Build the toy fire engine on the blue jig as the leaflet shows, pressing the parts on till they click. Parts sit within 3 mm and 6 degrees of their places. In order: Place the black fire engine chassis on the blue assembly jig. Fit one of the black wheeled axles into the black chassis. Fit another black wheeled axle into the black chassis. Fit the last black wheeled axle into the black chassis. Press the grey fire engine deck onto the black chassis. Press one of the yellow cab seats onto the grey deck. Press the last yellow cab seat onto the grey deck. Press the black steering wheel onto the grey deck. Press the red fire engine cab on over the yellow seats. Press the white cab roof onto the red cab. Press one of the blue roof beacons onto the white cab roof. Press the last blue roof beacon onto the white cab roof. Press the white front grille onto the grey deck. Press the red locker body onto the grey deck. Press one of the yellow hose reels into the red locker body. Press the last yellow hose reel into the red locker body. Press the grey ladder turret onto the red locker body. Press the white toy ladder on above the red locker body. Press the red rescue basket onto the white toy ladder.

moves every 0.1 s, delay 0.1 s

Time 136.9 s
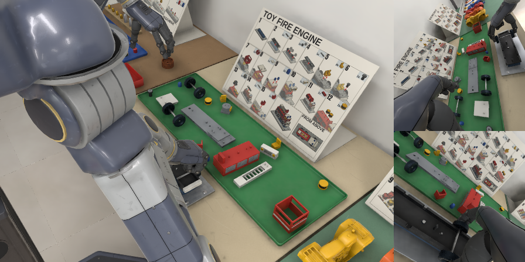C543 R492675398500600500582500557076t515503625i524593626m506593625r490542556l478542551e498627308 L465639488500600500411500545096t515512623i521394624m504394625r487393622l472396602e413633451

hold
hold
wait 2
R500500499
Rt501510501i500497500m500495500r500501500
Rt500504500i500499500m500498500
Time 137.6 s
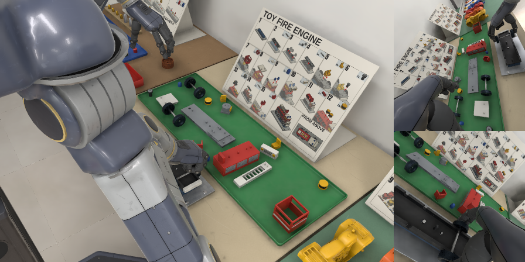C543 R492675398500600499582500557076t515502625i524593626m506593625r490542556l478542551e498627308 L465639488500600500411500545096t515512623i521394624m504394625r487393622l472396602e413633451

R499501499t500499500i500501500m500501500r500499500
Rt500498500i500502500m500502500r500499500
Rt500497500i500503500m500503500
Rt500496500i500504500m500504500
Rt500492500i500507500m500508500r500498502l500499501
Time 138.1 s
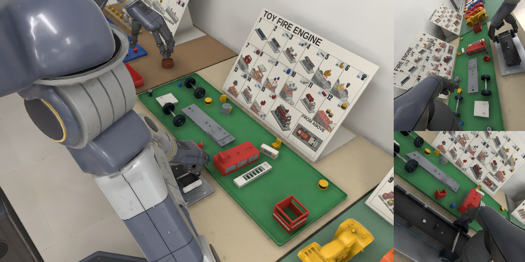C543 R492675398500600499582501557083t515499625i524597626m506596625r490542556l478542551e498627308 L465639488500600500411500545096t515512623i521394624m504394625r487393622l472396602e413633451

Rt500493500i500504500r500499506l501498505
Rt500495499i500503500m500504500r500499506l500498504
Rl501498504
R500500500r500500502l500499504
Rr500500502
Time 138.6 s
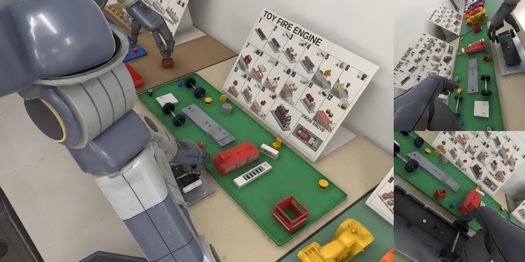C543 R492675398500600499582501557096t515491624i524601626m506603625r490540562l479539556e498627308 L465639488500600500411500545096t515512623i521394624m504394625r487393622l472396602e413633451

Rr500500502
Rr500500502l500500502
Rr500500502
hold
Li501500500r500507501l500501500
Li502500500m501500500r500533498l502518507
Lm502500500r502562474l505549500
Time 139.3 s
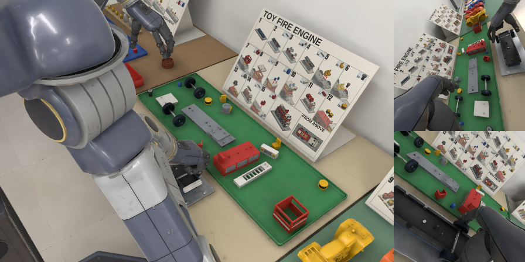C543 R492676398500600499582501557096t515491624i524601626m506603625r490540566l478539560e498627308 L465639488500600500411500545096t515512623i522395624m504394625r487404623l472400604e413633451

Li502500500r502556453l507563475
Lr503532451l505546452
Ll503518460
Lr500501490l501500479
Ll501500496
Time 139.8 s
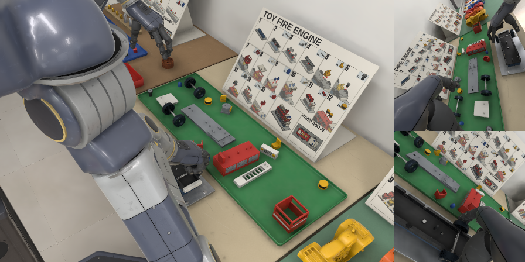C543 R492676398500600499582501557096t515491624i524601626m506603625r490540566l478539560e498627308 L465639488500600500411500545096t515512623i524395624m506394625r490460570l478462563e413633451

R499496499 L502503496500502500500t500499500i500503501r500499496l500499497
R499488499 L507510489500506500500t500490503i500508503m500505501r500500496l500499498
R503479497500498500500 L512518480500511500500t500498501i500504501m500502500r500499497
R510473494501494500500 L517526473500516500500t500488503i500505502m500504501
R522472489500488500500 L521531468500519500500t500477503i499508502m500509501r500500497l501500497
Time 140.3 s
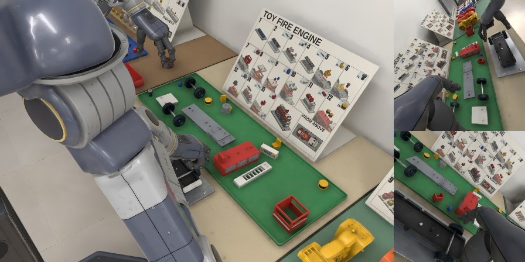C543 R494667397500600500579500561096t515491624i524601626m506603625r490540566l478539560e500625306 L471647481500600500419500558092t515507625i524403627m506397626r490460566l478461560e413634447

R535475482500481500500 L523534464500521500500t500498501i500495499m500501500r501500500l501500500
R544478477500476500500 L523534465500521499500t500492501i500501500m500505500r500500498l500500499
R546478475500474500500e520435452 L520530469500519499500t500515497i500494498m500496499r500500502l500500502
R544479477501475500500e506443460 L514524476500514500500l500500501
R539481480501478500500e509440472 L507518487500508500500
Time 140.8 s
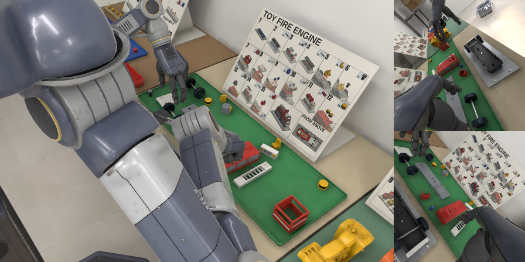C543 R517655385500600499547501588096t515491624i524601626m506603625r490540566l478539560e511597284 L482664464499600500444500583086t515503626i523404627m506400626r490460566l479461559e415636443

R535482483501480500500e519428487 L502514495500503499500
R531484485500482501500e520427497 L500509498500501499500
R529486486500484500500e511446501
R528487487500485500500e500478497
R527487486501485500500e492506493
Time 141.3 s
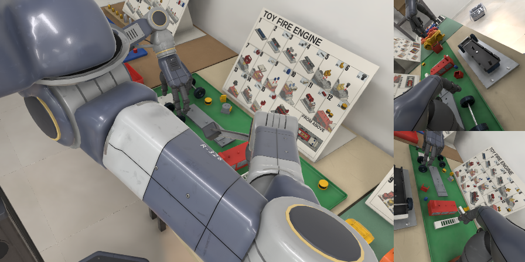C543 R534648378501600499518501598096t515491624i524601626m506603625r490540566l478539560e518568281 L483669462500600500447500585092t515508624i523403627m506398626r490460566l479461560e415636442

R528486485501483500500e491521493 L499499499
R529485485500482500500
R524488488500485501500
R516492492500489501500
R507496496
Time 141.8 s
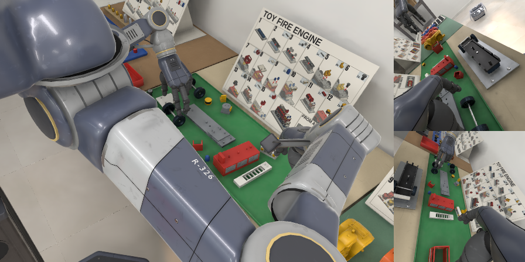C543 R549641370499600500488500599096t515491624i524601626m506603625r490540566l478539560e516575280 L483668462500600500447500585092t515508624i523403627m506398626r490460566l479461560e415636442

hold
R498499500500500499500
hold
hold
hold
R498500501
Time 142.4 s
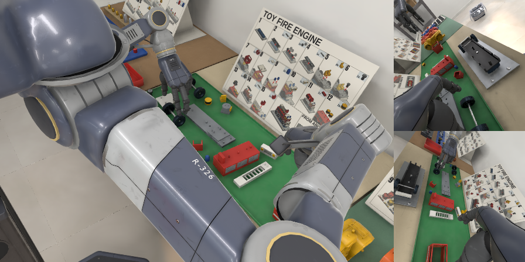C543 R550640370500600500487500599096t515491624i524601626m506603625r490540566l478539560e516575280 L483668462500600500447500585092t515508624i523403627m506398626r490460566l479461560e415636442

L498499501
hold
hold
hold
L499505500
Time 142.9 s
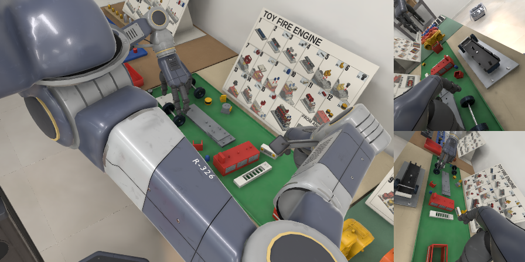C543 R550640370500600500487500599096t515491624i524601626m506603625r490540566l478539560e516575280 L483668462500600500447500585092t515508624i523403627m506398626r490460566l479461560e415636442

L498511500501501500500
L498515500
L499515501
L499514500
L499512500t500496500i501497499m500504500
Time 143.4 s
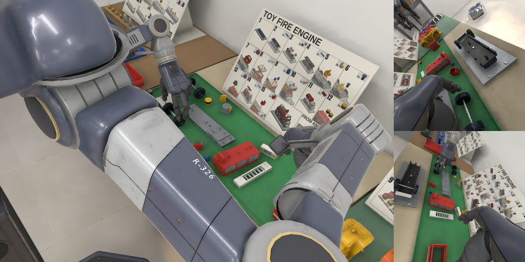C543 R550640370500600500487500599096t515491624i524601626m506603625r490540566l478539560e516575280 L483676463500600501448499585092t515508624i523403627m506398626r490460566l479461560e414636441

L498509500t500495500
L498506500m500504500
L499503500t500497500i500497498m500504500
Li500494499m500501500r500500499
Lt500492501i500496499m500502500r500500498l500500498
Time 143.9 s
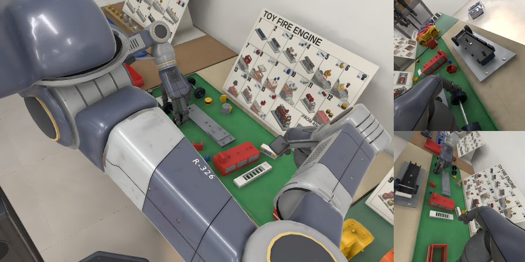C543 R550640370500600500487500599096t515491624i524601626m506603625r490540566l478539560e516575280 L483679463500600501448499585084t515503624i523403627m506404626r490460566l479461560e414637441

Lt500486501i500501500m500505500r500500497
Lt500487501i500505501m500506500r500500497l501500497
Lt500490500i500506501m500507500r500500497
Lt500490500r500500497l501499497
Lm500507499r500500497
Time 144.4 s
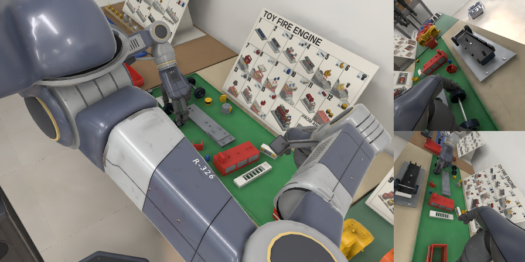C543 R550640370500600500487500599096t515491624i524601626m506603625r490540566l478539560e516575280 L483679463500600501448499585077t515496625i524403627m506405626r490460562l479461556e414637441

Lt500489500i500503500m500508499r500500497l500500498
Lr500500497l500500498
hold
Lr500499498l500499498
L499498500
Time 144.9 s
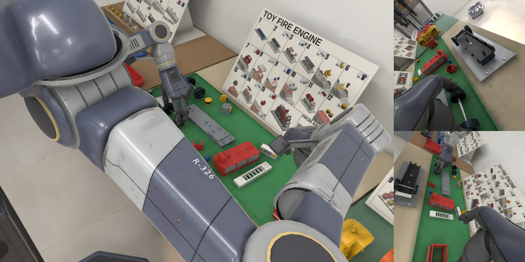C543 R550640370500600500487500599096t515491624i524601626m506603625r490540566l478539560e516575280 L483679463500600501448499585076t515496625i524404626m506406625r490460558l479460553e414637441

L498490499500499500500
L498482497500496500500r500499499l500499499
L496482491500488500500
L494486484500480500500
L492490478500473500500r499499499
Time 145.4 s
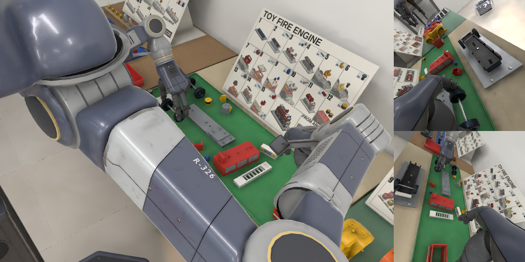C543 R550640370500600500487500599096t515491624i524601626m506603625r490540566l478539560e516575280 L482672459500600501434499575076t515496625i524404626m506406625r490459557l478459551e410638434

L491491475500469500500
L491492474500468500500
L491493475500468500500
L491493475500468500500
L492493475500468500500
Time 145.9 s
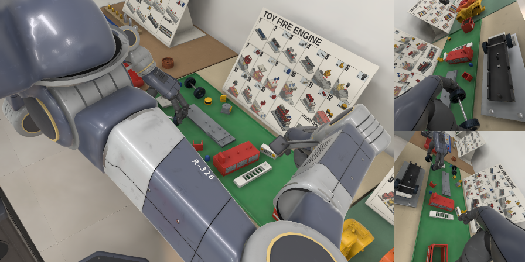C543 R550640370500600500487500599096t515491624i524601626m506603625r490540566l478539560e516575280 L478668446499600501404499530076t515496625i524404626m506406625r490458556l478458551e399640414

L492493475500468500500
L491492474500468500500e473485463
L491492475500468500500e476482465
L491493476500469500500e480482469
L492496479500472500500e486483474
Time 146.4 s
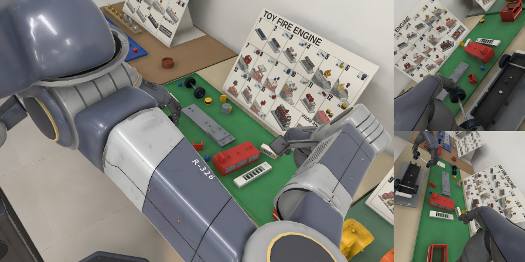C543 R550640370500600500487500599096t515491624i524601626m506603625r490540566l478539560e516575280 L473663431499600500407499464076t515496625i524404626m506406625r490458556l478458551e382630390

L494499484500477500500e492485478
L496507491500486500500e495489485
L497513496500494500500e497494492
L497510499
hold
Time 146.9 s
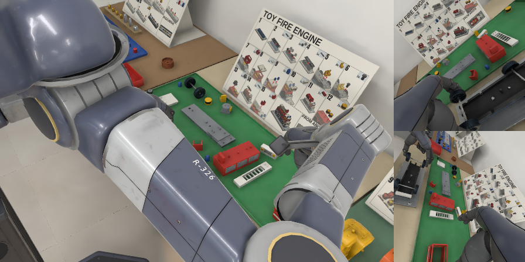C543 R550640370500600500487500599096t515491624i524601626m506603625r490540566l478539560e516575281 L472667426499600499418499443076t515496625i524404626m506406625r490458556l478458551e379625383

hold
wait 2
L499500501
L501501500
L502503500500501500500
L501504500
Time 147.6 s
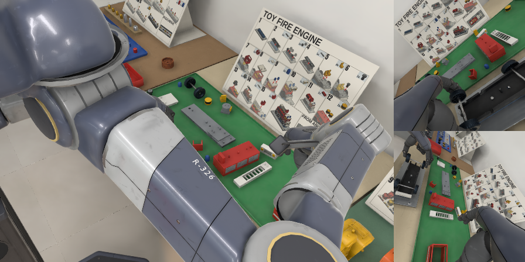C543 R550640370500600500487500599096t515491624i524601626m506603625r490540566l478539560e516575281 L473668426499600499417498444076t515496625i524404626m506406625r490458556l478458551e379626383

L499505500
L498505500
L498505500
L499505500
L499505500
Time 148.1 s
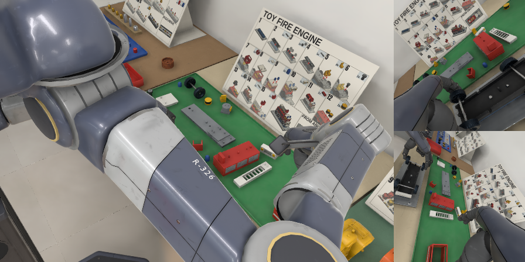C543 R550640370500600500487500599096t515491624i524601626m506603625r490540566l478539560e516575280 L473670426499600499417499444076t515496625i524404626m506406625r490458556l478458551e379625383

L499505501
L499505500
L499505500
L498505500
L498505501
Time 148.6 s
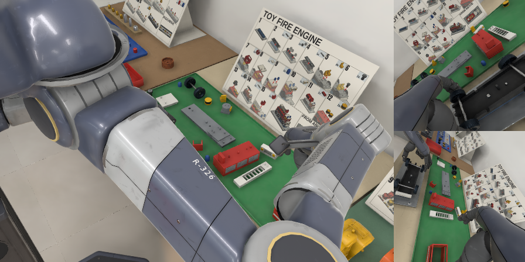C543 R550640370500600500487500599096t515491624i524601626m506603625r490540566l478539560e516575281 L473673426499600499417498444076t515496625i524404626m506406625r490458556l478458551e378625383

L499504500
L499504500
L499504500
hold
hold
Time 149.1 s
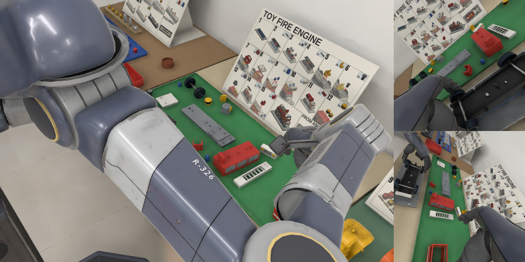C543 R550640370500600500487500599096t515491624i524601626m506603625r490540566l478539560e516575281 L473675426499600499417499444076t515496625i524404626m506406625r490458556l478458551e378625383

Lt499491500i500501500m501506500
L498501500t500497500m500502500
Lt500501500i500499500m500499500
Lt500502500i500498500m500498500
Lt500503500m500497500
Lt500504500i500496500m500496500
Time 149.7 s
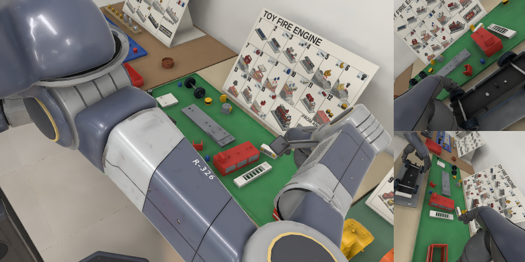C543 R550640370500600500487500599096t515491624i524601626m506603625r490540566l478539560e516575281 L473675426499600499417499444080t515498625i524402626m506404625r490458556l478458551e378625383

Lt500509500i500494499m500493500r500500503l500501501
Lt500508500i500494499r500501504l501502505
Lt500506499r500502507l500501504
L499495501i500501500l500501503
L499486501r500501505l500500502
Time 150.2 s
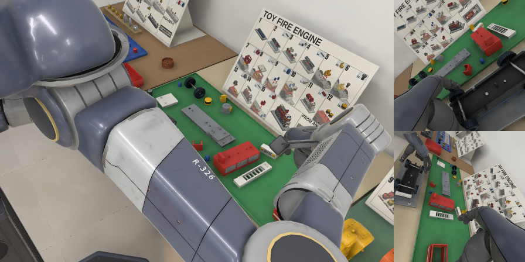C543 R550640370500600500487500599096t515491624i524601626m506603625r490540566l478539560e516575281 L472675426499600499417498444096t515509624i524397625m506397625r490460562l478460555e378625383

L500476503500502500500r500500502
L502466507501504500500r500500502l501500502
L505470519500512500500t500498501m500502501l501501503
L511483535499523500500t500499501i500497499r500500501
L517494547500532500500t500499500
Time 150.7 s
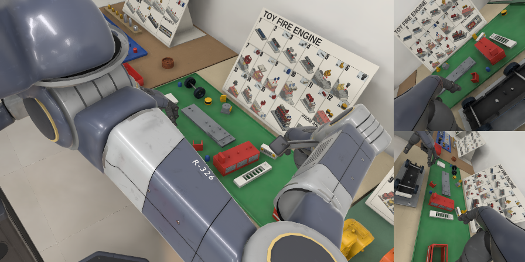C543 R550640370500600500487500599096t515491624i524601626m506603625r490540566l478539560e516575281 L474663430499600500412499452094t515508624i524402627m506397625r490460565l479461558e382630389

L520500554500535500500
L520503555499536499500
L520503555499536499500
L519503555500536499500t500501500
L519504555500536498500t500501500e532485577
